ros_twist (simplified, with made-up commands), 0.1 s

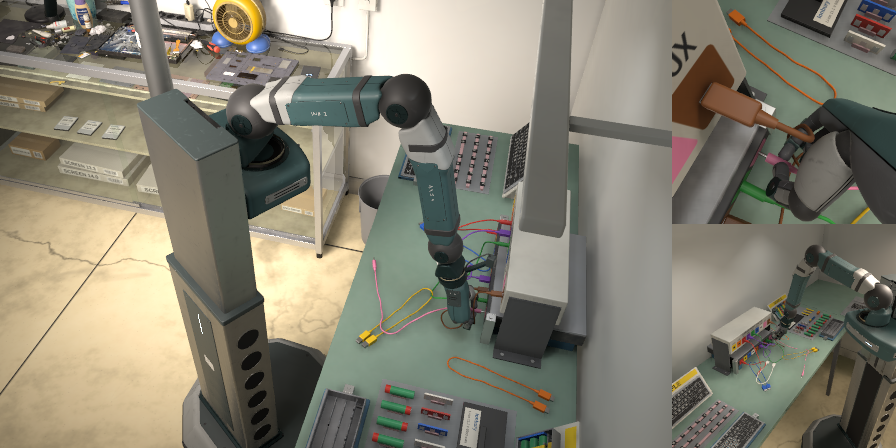R 339 -456 54, 68 0 -74, -66 -45 -60, 0, tips 17 36 107, 19 55 109, 7 45 63. Base. Camera -527 -981 1255, 46 56 -69, 77 -63 0

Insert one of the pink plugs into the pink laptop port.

twist: {linear: {x: 0.001, y: -0.012, z: -0.006}, angular: {x: 0.00, y: 0.00, z: 0.00}}
gripper: {position: 0.000}
thumb: {thumb_x: 0.003, thumb_y: 0.010, thumb_z: -0.008}
index: {index_x: 0.001, index_y: -0.017, index_z: -0.009}
middle: {middle_x: 0.000, middle_y: 0.000, middle_z: 0.000}
cmd_vel: {linear: {x: 0.000, y: 0.000}, angular: {z: 0.00}}
